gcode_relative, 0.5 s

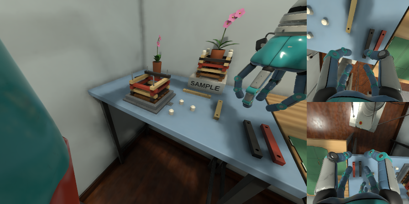R 301 -59 164, 1 0 -100, 50 86 1, 44, tips 0 -28 123, 28 0 123, 0 29 123, -28 0 123. L 453 39 120, 0 1 -100, 96 -30 0, 44, tips 0 29 123, 29 0 123, 0 -29 123, -29 0 123. Base. Head 45 33. Camera 140 63 245, 59 59 -54, 71 -71 0

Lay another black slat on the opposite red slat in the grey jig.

T1 G91 G1 X0.0 Y0.0 Z0.0 A0.0 B0.0 C0.0 S43.6
T2 G91 G1 X16.3 Y-33.5 Z-65.5 A-0.2 B0.3 C-9.8 S44.3
M100 (base) 0.3 0.0 0.0
